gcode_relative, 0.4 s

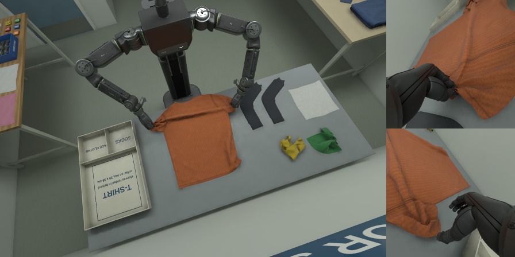R 446 -296 101, 0 0 -100, 92 38 0, 61, tips 13 3 104, 17 76 105, 4 76 105, -11 76 102, -23 77 91. L 480 306 42, 0 0 -100, -57 82 0, 0, tips 12 -34 104, 18 -42 106, 3 -39 106, -11 -38 103, -24 -40 92. Base. Camera 993 -82 1187, -35 5 -93, 30 95 -7

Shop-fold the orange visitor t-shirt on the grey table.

T1 G91 G1 X2.8 Y-23.5 Z17.7 A0.0 B0.3 C8.7 S60.6
